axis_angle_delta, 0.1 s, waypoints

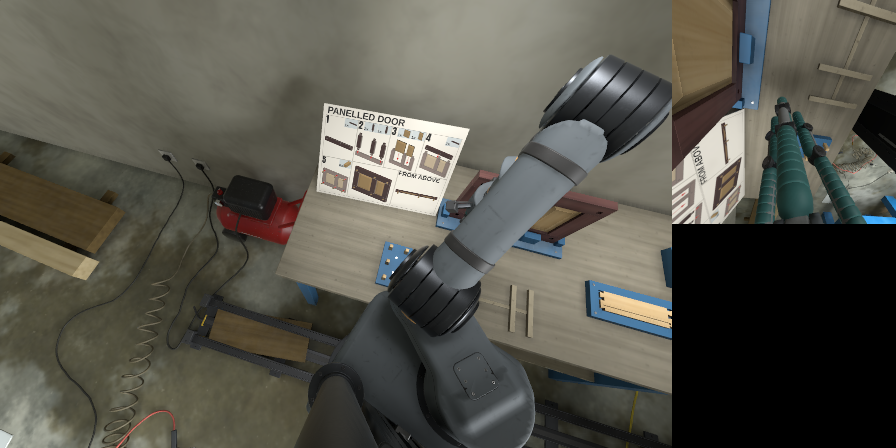R 462 74 959, 8 -5 -100, -30 -95 2, 27. Base. Camera -10 202 1721, 33 23 -91, 57 -82 0

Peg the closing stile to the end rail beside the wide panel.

position: -4.8 6.4 -3.0; rotation: -0.04 0.20 -0.98 31.7
base: 0.0 0.0 0.0
